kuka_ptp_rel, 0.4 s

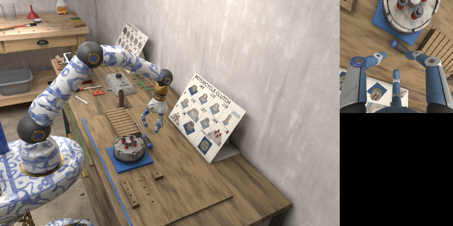R joints -2 38 -12 83 8 69 -94, 550 -49 137, -16 3 -99, 14 99 0, 50, tips 0 -33 147, 28 16 146, -28 16 147. Torso joints 534. Base. Camera -36 -923 919, 51 66 -56, 82 -57 7

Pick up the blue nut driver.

PTP_REL {A1 0.23, A2 4.43, A3 -0.20, A4 2.07, A5 1.60, A6 -4.04, A7 0.61}
GRIP(49.7)
